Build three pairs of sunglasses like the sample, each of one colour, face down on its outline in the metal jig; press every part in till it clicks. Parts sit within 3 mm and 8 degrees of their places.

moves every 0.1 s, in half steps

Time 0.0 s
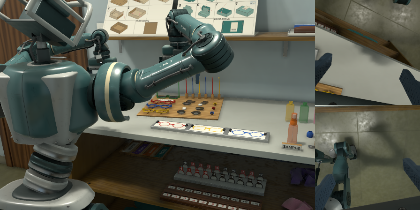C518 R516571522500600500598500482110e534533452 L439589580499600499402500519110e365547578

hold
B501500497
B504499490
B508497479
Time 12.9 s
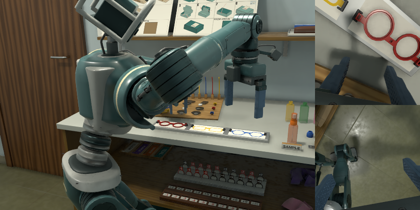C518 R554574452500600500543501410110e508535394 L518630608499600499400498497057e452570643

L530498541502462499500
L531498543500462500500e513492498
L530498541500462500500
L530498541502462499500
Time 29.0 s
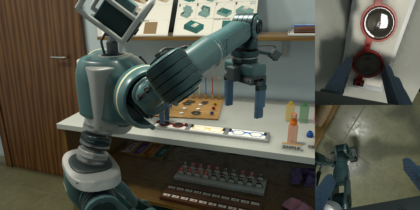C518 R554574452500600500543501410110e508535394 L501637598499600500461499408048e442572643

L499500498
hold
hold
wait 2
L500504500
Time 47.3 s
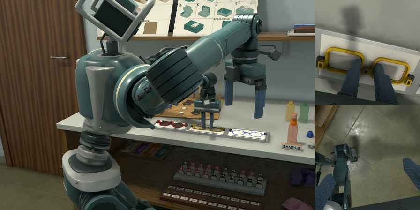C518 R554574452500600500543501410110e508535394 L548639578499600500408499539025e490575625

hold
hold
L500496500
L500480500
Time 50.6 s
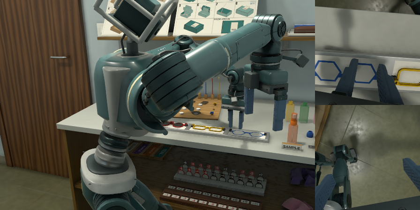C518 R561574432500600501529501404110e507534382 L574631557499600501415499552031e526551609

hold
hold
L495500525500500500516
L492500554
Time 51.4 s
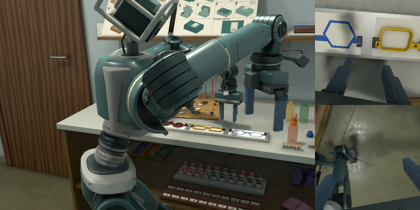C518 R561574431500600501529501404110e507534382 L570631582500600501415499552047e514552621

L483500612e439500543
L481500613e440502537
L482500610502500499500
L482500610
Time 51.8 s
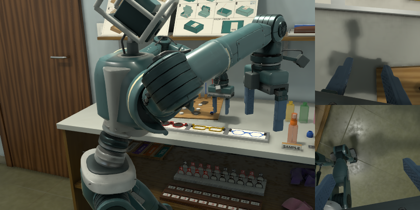C518 R561574431500600501529501404110e507534382 L567631606501600502415500552047e501552630

L483500612
L481500613503500501500
L481500613
L482502610502500499500e470506511
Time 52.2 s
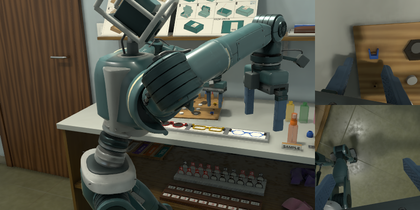C518 R561574431500600501529501404110e507534382 L563631630501600503415499552047e491555634

L483506612502500499500e477504507
L483506612504500498500
L483510612
L484512609
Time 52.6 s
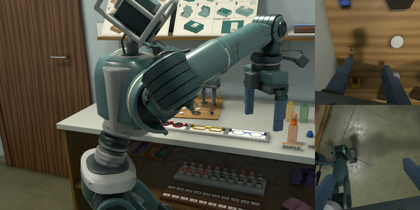C518 R561574431500600501529501404110e507534382 L560633654502600504415499552047e488558636

L483512603502500499500
L486512590
L489510571
L495506547502500499500
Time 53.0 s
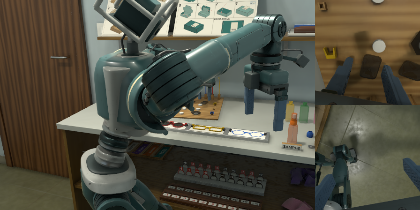C518 R561574432500600501529501404110e507534382 L557635672502600504415500552047e491562635

L497502524
hold
hold
hold
L501510502
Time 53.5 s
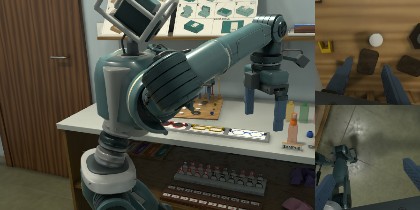C518 R561574431500600501529501404110e507534382 L557635674502600505415500552047e492562635

L505518504
L505522504
L502520504
L502516504
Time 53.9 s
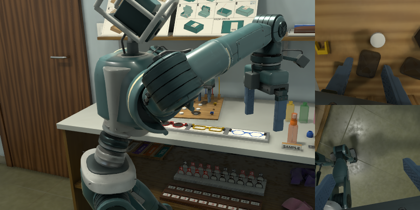C518 R561574431500600501529501404110e507534382 L557639675502600505415500552047e494565634

L503512501
L502506499
L500504500
hold
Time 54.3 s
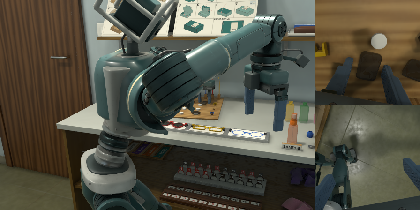C518 R561574431500600501529501404110e507534382 L557641675502600505415500552047e495566634

hold
L500500500500500500482
hold
hold
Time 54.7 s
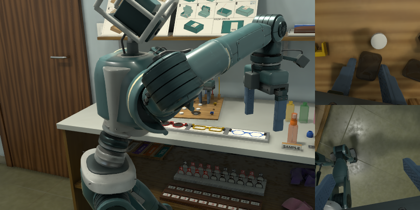C518 R561574431500600500529501404110e507534382 L557641675502600505415500552033e495566634

hold
hold
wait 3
L499478498
L498458492500502500500
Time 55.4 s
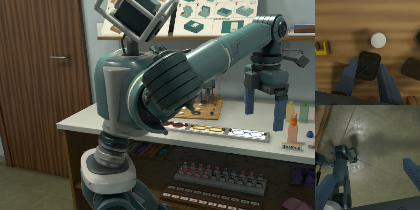C518 R561574432500600500529501404110e507534382 L557638675503600505415500552032e494565634

L498456470500512500500
L498470443501522502500e463472510
L500484421500532500500e463474510
L501492410498536501500
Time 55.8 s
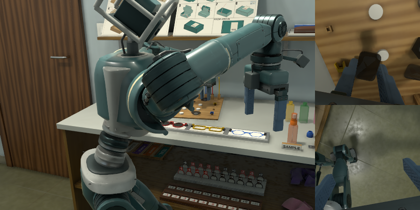C518 R561574431500600500529501404110e507534382 L557632662503600505426499567032e487559636

L499496406498538501500
L499496406500538500500
L500496408500538500500
L502496407498538501500
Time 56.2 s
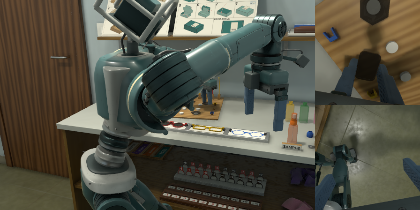C518 R561574431500600500529501404110e507534382 L557631641504600504448499585032e482558637

L502498407498538501500
L501496405500538500500e505488497
L499496406500538500500
L499496406498538501500
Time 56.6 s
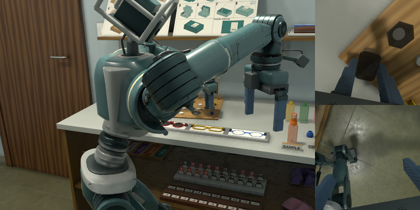C518 R561574431500600501529501404110e507534382 L557631621505600502474499596032e483556637

L499498406498538501500
L499500406500538500500
L499504406500538500500
L502504407498538501500e542488485
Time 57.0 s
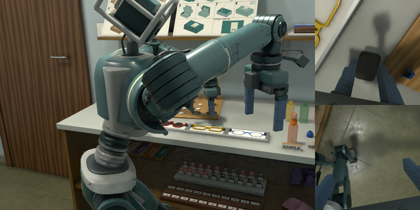C518 R561574431500600500529501404110e507534382 L556631601505600500502499600032e489555635

L502506407498538501500
L500506408500538500500
L499510415500536500500
L499510424497532499500
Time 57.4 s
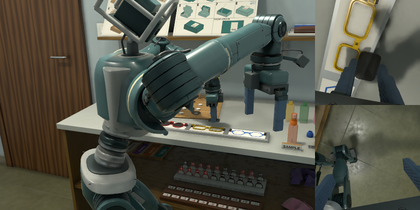C518 R561574431500600500529500404110e507534382 L556632582505600499529500596032e499554631

L499508442497524499500
L500504460500516500500
L501502479500508500500
hold
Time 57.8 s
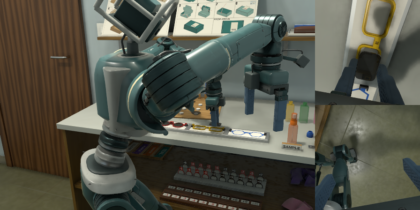C518 R561574431500600500529501404110e507534382 L556633575505600498539500592032e505554628

hold
hold
L502512499
L502524499
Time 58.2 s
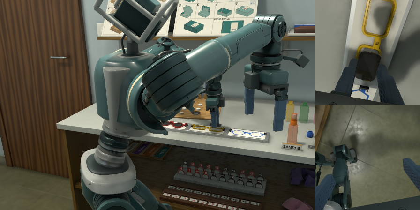C518 R561574431500600500529501404110e507534382 L556635575505600498539500592032e505554628

L502524499e509504495
L502514499
L500506500
L500504500
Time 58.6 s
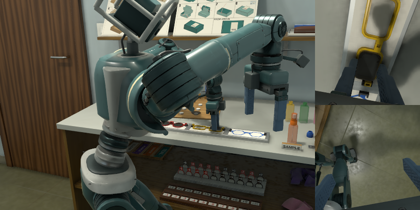C518 R561574431500600501529501404110e507534382 L556638575505600498539500592032e506555627

L500502500
L500502500500500500510
L500502500500500500506
L500500500
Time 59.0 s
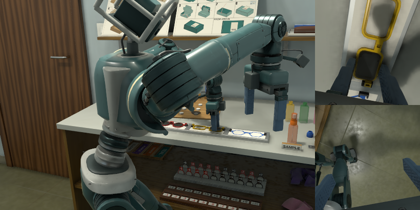C518 R561574431500600501529501404110e507534382 L556638575505600498539500592038e506555627

L500494500
L500490500501500502500
L500492500504500507500
L500498500505500511500
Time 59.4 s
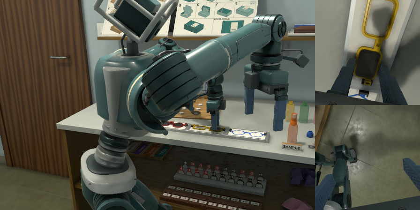C518 R561574431500600500529501404110e507534382 L556637575501600499539500592038e507555627

L500500500505500509500
hold
hold
L500500500500500500482
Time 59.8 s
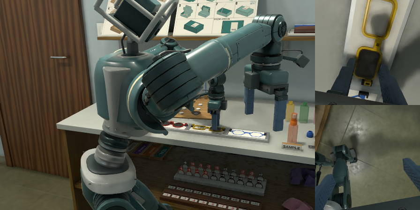C518 R561574431500600500529501404110e507534382 L556637575499600501539500592038e509554625

hold
hold
hold
L500502500
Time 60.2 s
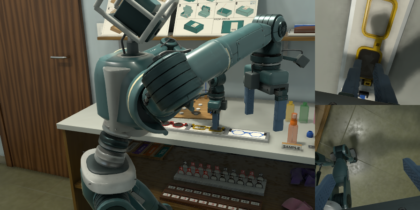C518 R561574431500600500529501404110e507534382 L556637575499600501539500592020e509554625

L500506500
L500510500
L500514500
L500516500
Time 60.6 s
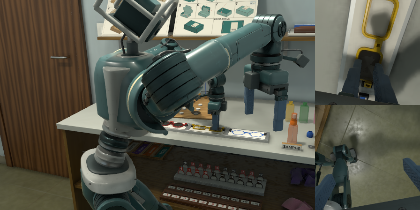C518 R561574431500600501529501404110e507534382 L556638575499600501539500592020e509555625

L500524500
L498530501
L498530501498500501500
hold
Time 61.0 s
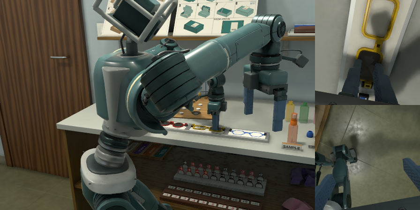C518 R560574431500600501529501404110e507534382 L556638575499600500539500592020e509555625

hold
L498508501
L499488503501498502500
L496466518500494500500
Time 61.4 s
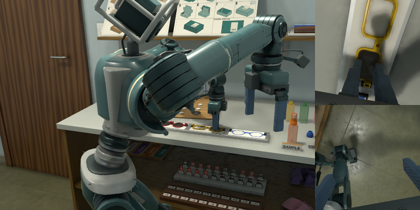C518 R561574432500600501529501404110e507535382 L556638575498600500538500592020e509555626

L492450538499486498500
L485466568501476497500e441486530
L482488592501468497500e428496535
L479500600500466500500e425508534
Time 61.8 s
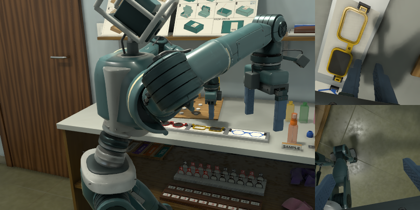C518 R561574431500600501529501404110e507534382 L553631591500600500520500598020e497553632

L479500603500464500540e429510528
L480500602502466499540e430506522
L480500605501464497540
L479498603501464497500
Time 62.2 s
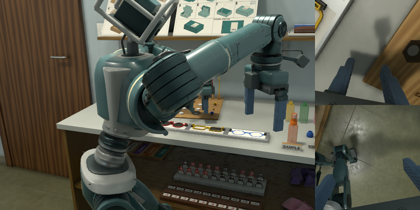C518 R561574431500600501529501404110e507535382 L549631613501600500493500600047e482555637

L480498602502464499500
L481500604502464499500
L480500602502466499500
L479502603502466499500
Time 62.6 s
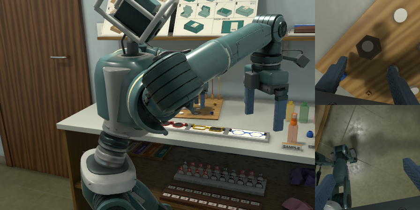C518 R561574431500600501529501404110e507534382 L545631635501600501468499595064e471558639

L479502600501466497500e476502501
L480506602501464497500
L480506602502464499500
L479510603502464499500
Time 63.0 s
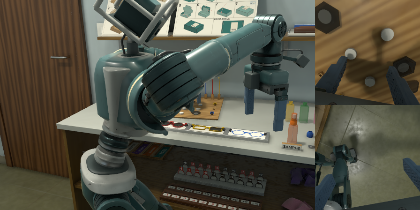C518 R561574431500600501529501404110e507534382 L541632657502600502444499583064e468559639

L481512599501466497500
L484512591501470497500
L485510580502474499500
L486508561502478499500
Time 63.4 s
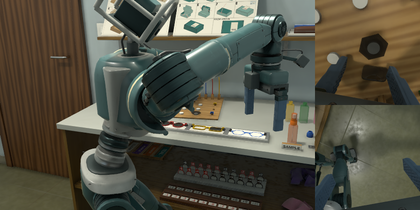C518 R561574431500600501529501404110e507534382 L537634676503600503427500568064e471561639

L491508540502484499500
L498504521
hold
hold
hold
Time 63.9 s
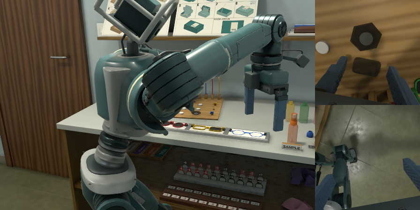C518 R561574431500600501529501404110e507534382 L536635680503600504424500565064e473562639

L501510502
L500518504500498500500
L502522504
L501520502
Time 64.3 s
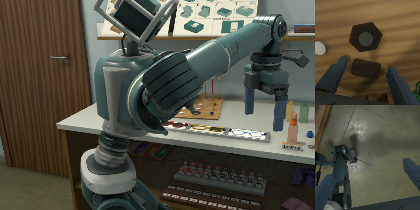C518 R561574431500600500529501404110e507534382 L537638680503600504423500564064e474563639

L500516500
L500512500
L500508500
hold
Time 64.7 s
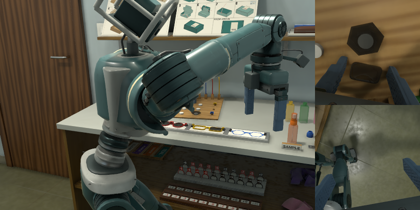C518 R561574431500600500529501404110e507534382 L537641681503600504423499564064e475564639

hold
L500500500500500500481
hold
hold
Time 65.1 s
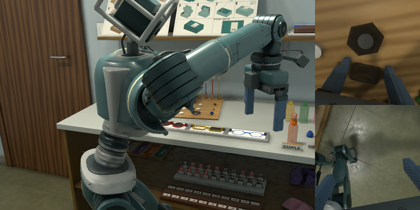C518 R561574431500600500529501404110e507534382 L537641681503600504423500564050e475564639

hold
hold
hold
L501480497
L500460491e489480501
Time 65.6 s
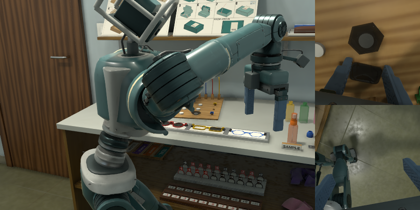C518 R561574432500600500529500404110e507534382 L537638680503600504423500564049e475563639

L499458467500498500500
L499470440500496500500
L501484414500492500500
L503492400500490500500
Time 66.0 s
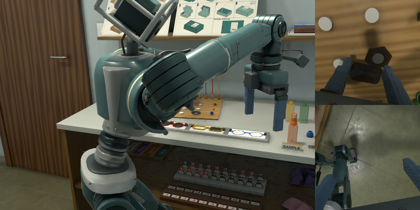C518 R561574431500600500529500404110e507534382 L537632666503600505421499561049e467560639

L503496393498490501500
L503498391498492501500
L503498391498492501500
L502496394500490500500
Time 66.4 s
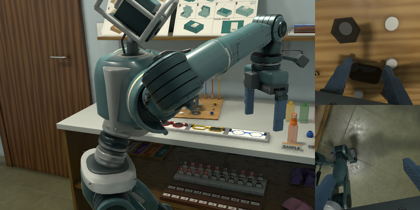C518 R561574431500600500529501404110e507534382 L537632643502600505417499555049e462561639

L502498394500490500500e511492499
L503498393498492501500e518484500
L503498393498492501500
L503500391500490500500
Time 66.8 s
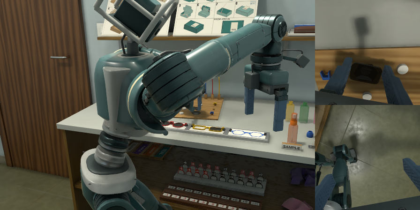C518 R561574431500600500529501404110e507534382 L537631620501600506413498550049e466559639

L503502393500490500500
L503504393497490499500
L503508393497490499500
L503510395500490500500e578482485
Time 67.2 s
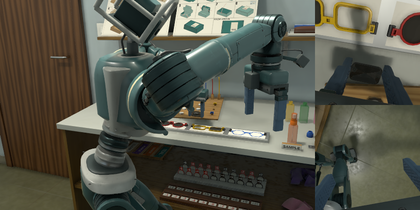C518 R561574431500600500529500404110e507534382 L538632597501600506410499543049e477556638

L504510402500492500500e580482481
L503510413498492501500e571488481
L502510434497494499500
L500508455
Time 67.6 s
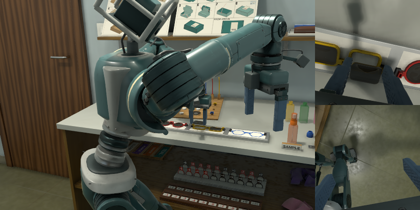C518 R561574431500600500529500404110e507534382 L538634581501600506408498539049e493554633

L500502478500498500500
L501500493
hold
L501500502
hold
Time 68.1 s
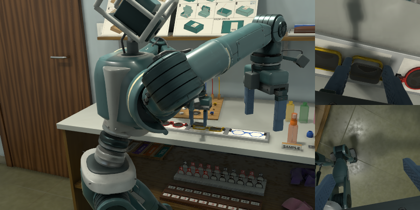C518 R561574431500600501529501404110e507534382 L538635578501600506408498538049e496554632

hold
hold
L501500502
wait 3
L500506500
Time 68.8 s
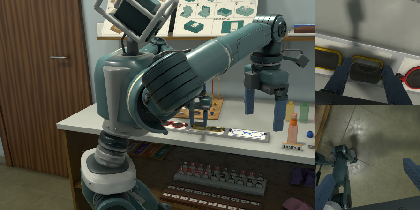C518 R561574431500600501529501404110e507534382 L538635579501600506408498538049e496554632

L500514500501500497500
L500516500
L500512500
L500508500
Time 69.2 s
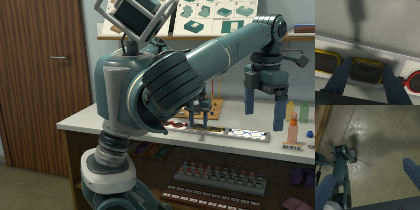C518 R561574431500600501529501404110e507534382 L538637579502600507408499538049e496555632

L500506500
hold
L500502500500500500510
L500500500500500500506
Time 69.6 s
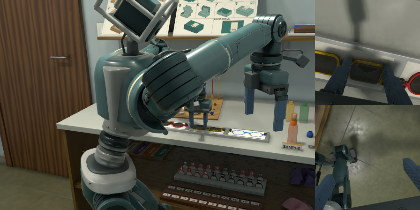C518 R561574431500600501529501404110e507534382 L538638579502600506408499538050e497556632

hold
hold
hold
L500494500
L502488504
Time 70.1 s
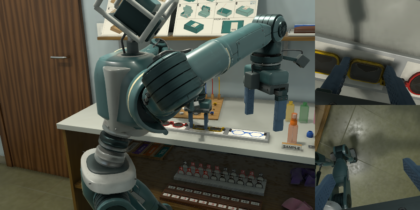C518 R561574431500600500529501404110e507534382 L538638579502600507408499538055e496555632

L505492513493500504500
L508498520488500506500
L506502517488500504500
hold
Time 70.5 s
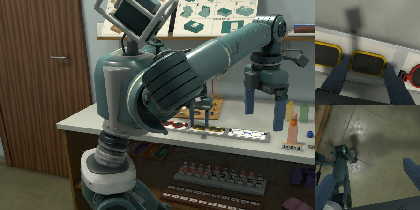C518 R561574431500600500529501404110e507534382 L539636582499600500408499538055e492556634

hold
L500502500500500500465
hold
hold
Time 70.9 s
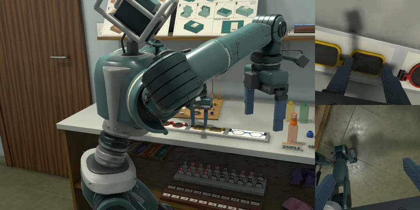C518 R561574431500600501529501404110e507534382 L539636582499600500408499538046e492556634

hold
hold
hold
hold
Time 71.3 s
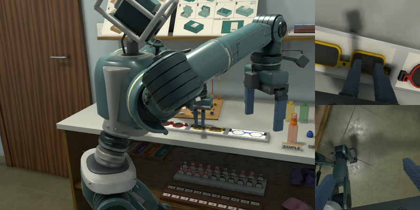C518 R561574431500600501529501404110e507534382 L539637582499600499408499538020e492556634

L500504500
L500510500
L500514500
L500516500
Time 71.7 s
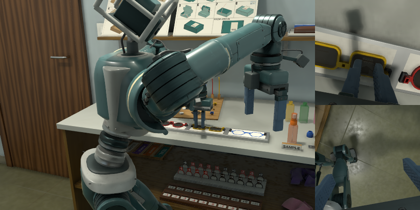C518 R561574431500600501529501404110e507534382 L539638582500600500408500538020e492557634

L500522500
L500528500501500502500
hold
hold
